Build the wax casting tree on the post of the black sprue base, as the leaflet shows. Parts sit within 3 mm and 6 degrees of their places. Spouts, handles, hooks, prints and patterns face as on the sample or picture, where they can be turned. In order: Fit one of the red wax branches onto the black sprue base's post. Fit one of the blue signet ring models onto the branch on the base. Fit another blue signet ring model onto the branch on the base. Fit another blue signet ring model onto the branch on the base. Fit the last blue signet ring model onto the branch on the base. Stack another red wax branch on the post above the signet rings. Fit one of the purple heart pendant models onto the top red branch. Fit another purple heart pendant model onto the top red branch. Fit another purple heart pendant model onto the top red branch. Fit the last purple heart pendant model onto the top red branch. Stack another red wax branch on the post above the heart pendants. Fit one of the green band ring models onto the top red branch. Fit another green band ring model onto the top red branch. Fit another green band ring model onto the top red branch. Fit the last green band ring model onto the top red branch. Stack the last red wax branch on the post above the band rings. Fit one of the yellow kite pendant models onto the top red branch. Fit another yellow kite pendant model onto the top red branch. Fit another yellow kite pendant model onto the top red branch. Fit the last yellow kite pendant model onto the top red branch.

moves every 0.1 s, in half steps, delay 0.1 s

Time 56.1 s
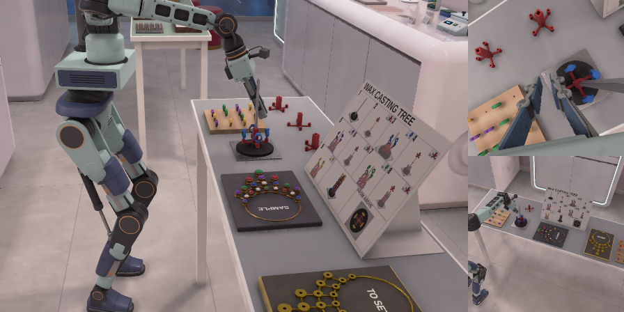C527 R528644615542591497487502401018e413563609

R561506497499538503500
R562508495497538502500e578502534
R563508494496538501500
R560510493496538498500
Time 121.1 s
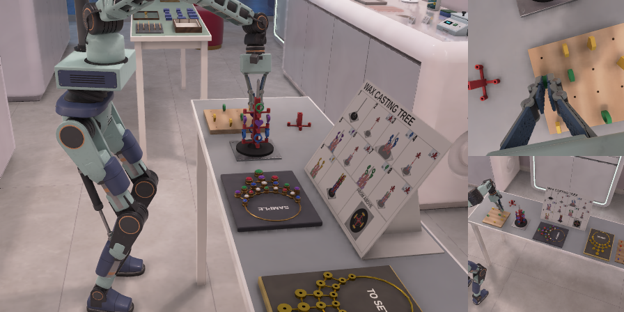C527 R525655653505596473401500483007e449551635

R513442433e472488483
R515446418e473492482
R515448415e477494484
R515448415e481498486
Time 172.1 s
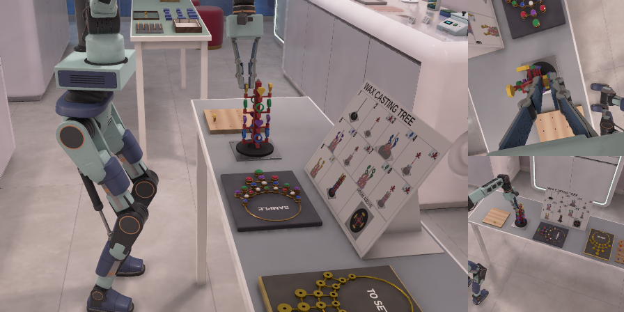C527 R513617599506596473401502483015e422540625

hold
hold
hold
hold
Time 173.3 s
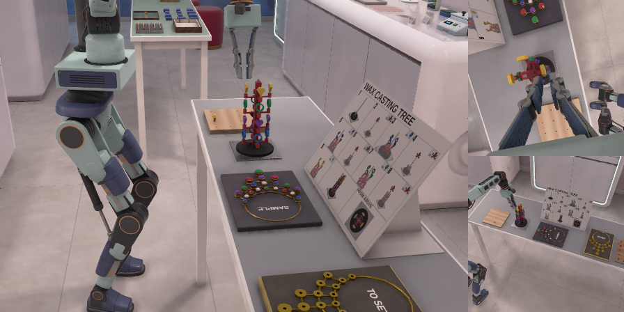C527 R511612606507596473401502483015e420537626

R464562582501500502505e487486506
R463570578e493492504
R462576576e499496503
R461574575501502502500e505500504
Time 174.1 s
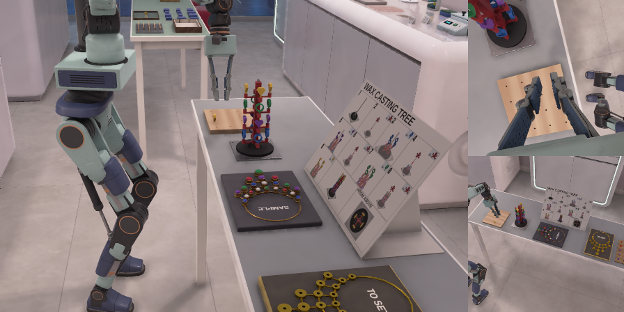C527 R493644642505596472401501484020e421533630

R475562553e534518501
R485558524e530524494
R496548501e523526487
R502536492
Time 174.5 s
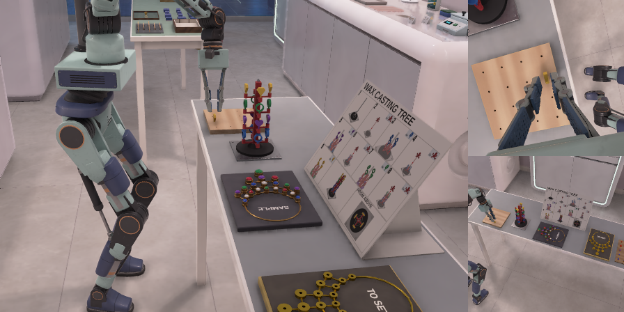C527 R490656649505596472401501484020e427538629

R502522492
R501510494
hold
hold
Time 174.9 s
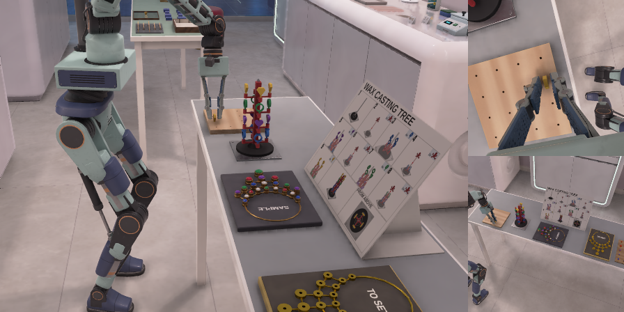C527 R490660648505596473401501484020e428540628

hold
R500500500500500500487
hold
hold
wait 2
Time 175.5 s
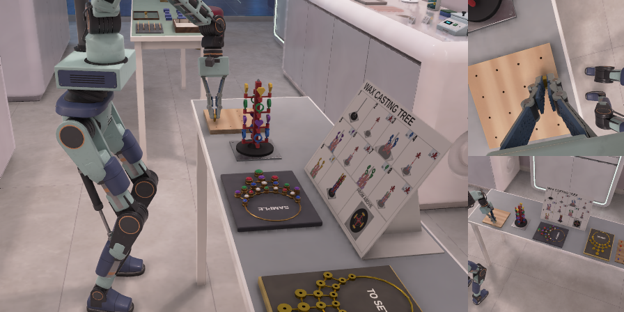C527 R490660648505596473401501484007e428540628

hold
R500486500
R500462500
R502448496500492500500
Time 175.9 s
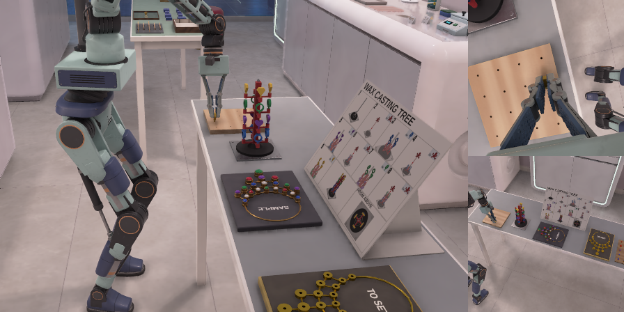C527 R490656648505596473401501484007e426537629

R509448489500476500500e462482501
R517456479500466500500e460492491
R523460473500462500500e462498487
R526466470500462500500e468502485
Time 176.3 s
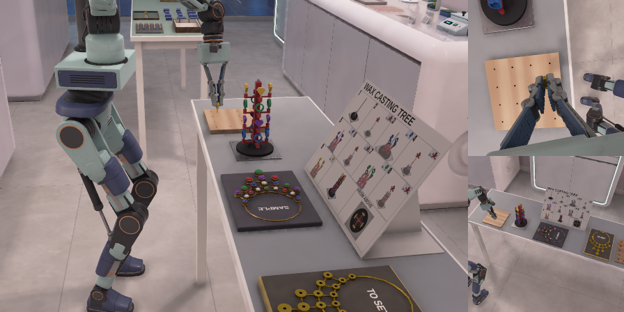C527 R493647644510596474406501466007e420534629

R526468468498462501500e470506484
R527468465500462500500
R527466465500462500500
R525466466500462500500
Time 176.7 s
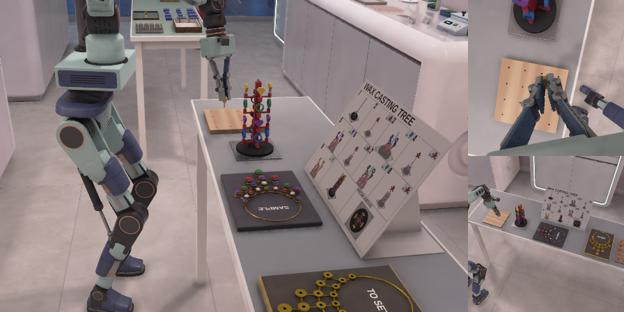C527 R499638636518596479422501438007e411536624

R526468468500460500500
R526466468500460500500e480524477
R526464468499462498500e482526476
R526464470499464498500e487524480
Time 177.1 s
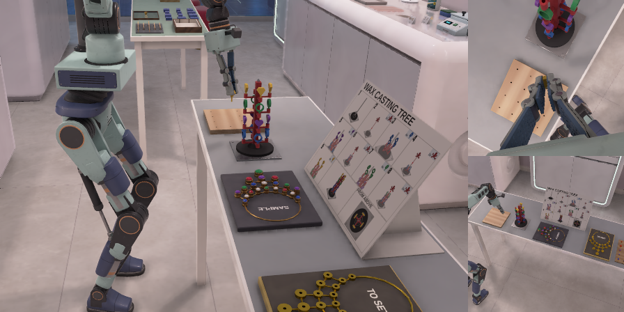C527 R504632630523596484440501420007e408539621

R525464469500462500500
R528464469500462500500
R528464469499462498500
R528464469499462498500
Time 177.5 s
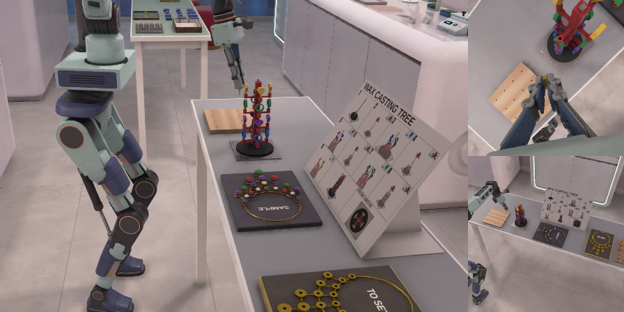C527 R511623623527596492468501405007e406546616

R525466466498462501500e510530483
R527470465498460501500
R528474462500460500500
R525478459499464498500
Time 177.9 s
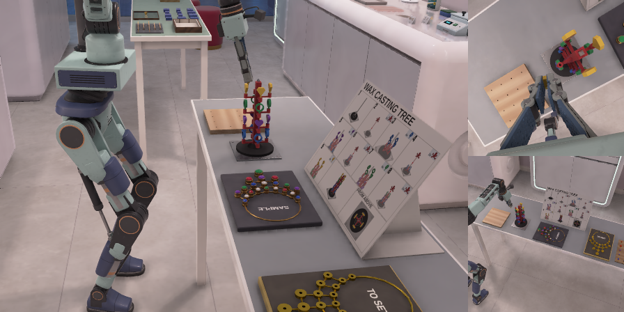C527 R516616615528596500496501400007e409552613

R526480456499464498500
R518488466499472498500
R509500484500486500500
hold
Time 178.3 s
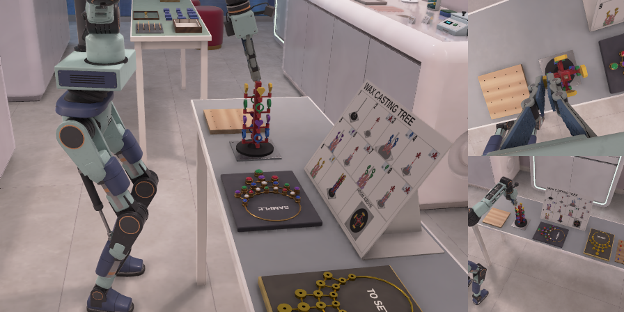C527 R520613608528596505516501401007e414556612

R500502500497500499500
R500500500
hold
hold
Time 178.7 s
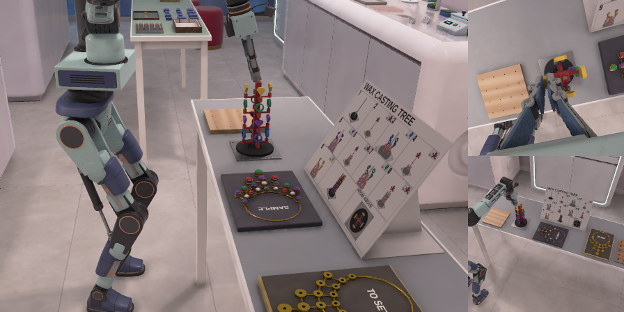C527 R520614608528596505516500401007e414556612

R500504500
R500508500
R500508500
R500506500e499510496
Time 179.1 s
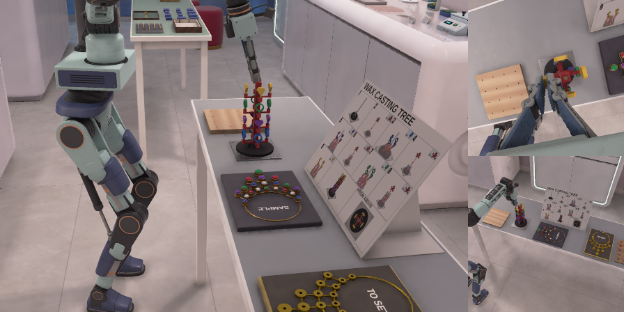C527 R520615608528596505516500401007e414557612

R500510500
R500512500
R500508500
hold
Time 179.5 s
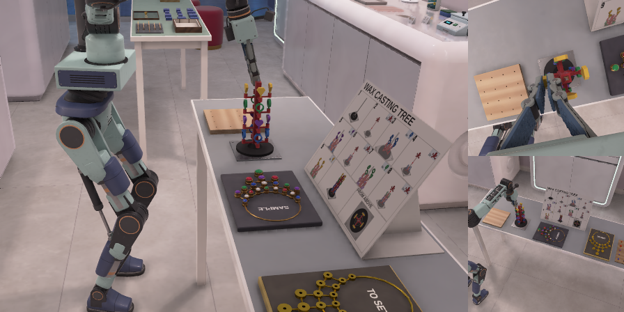C527 R520617608528596505516500401007e414558611

hold
R500500500500500500508
hold
hold
hold
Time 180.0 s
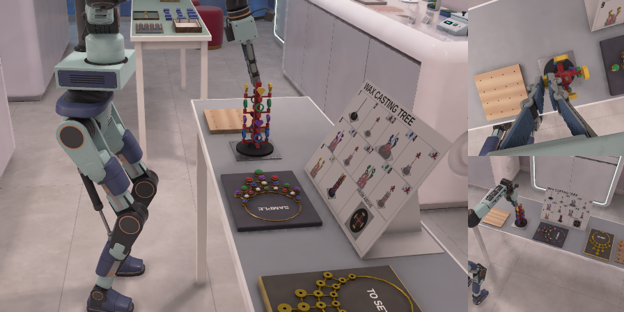C527 R520617608528596505516500401015e414558611

hold
hold
hold
hold
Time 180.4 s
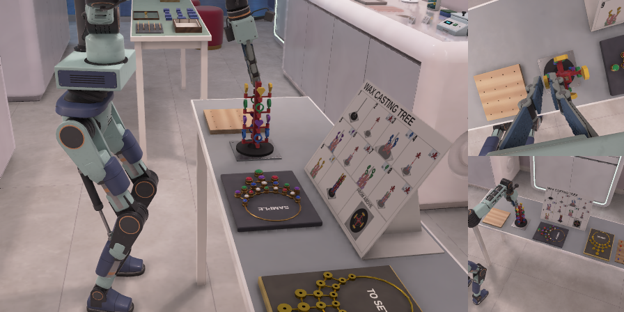C527 R520617608528596505516500401015e414558611

R498492501
R496482501
R490468499
R489460502
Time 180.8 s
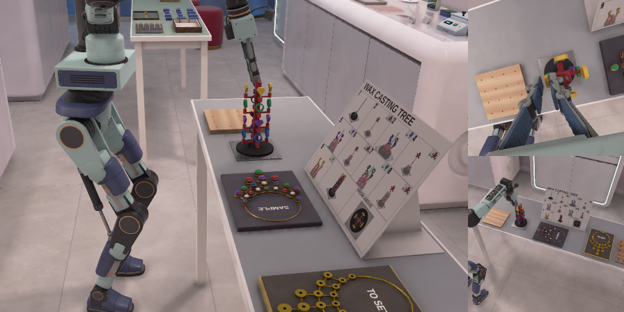C527 R519614608528596505516500401015e413556612

R498472533498500508500
R507492568497500514523e539478522
R516516588497500517500e556488522
R517532585496502519540e563494525
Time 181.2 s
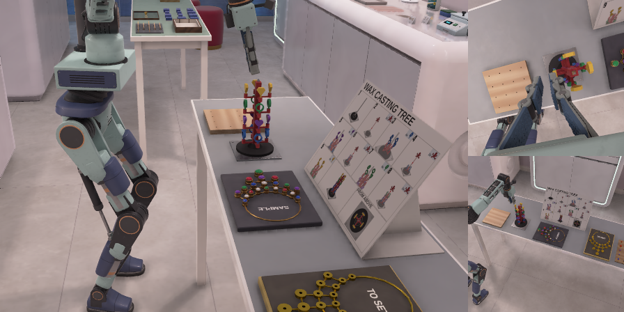C527 R519610615523597504516500401017e416552615

R518540584496500519533e567498527
R518536577497500517500
R513528562499500513500
R509520542501500509500
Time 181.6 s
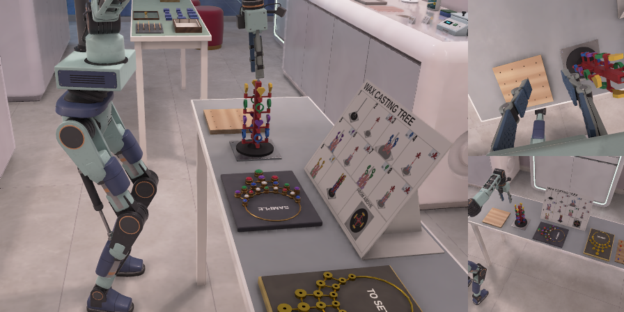C527 R523618635508600501516499401060e432552622

R505512521501500504500
hold
hold
hold
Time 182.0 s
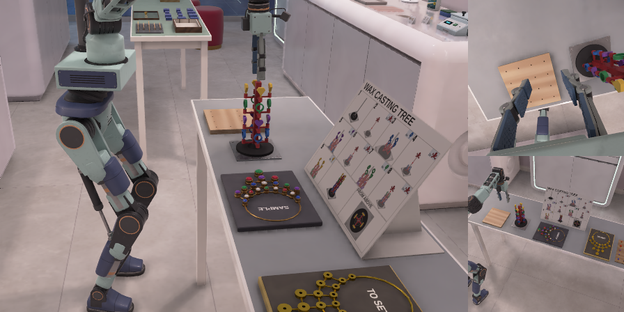C527 R524620639505600501516500401060e434552623

hold
hold
hold
hold
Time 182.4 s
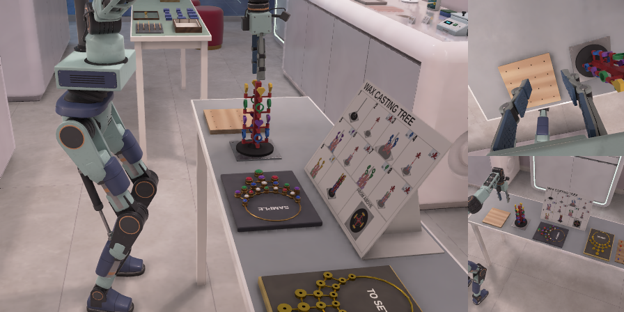C527 R524620639506600501516500401060e434552623

hold
hold
hold
hold
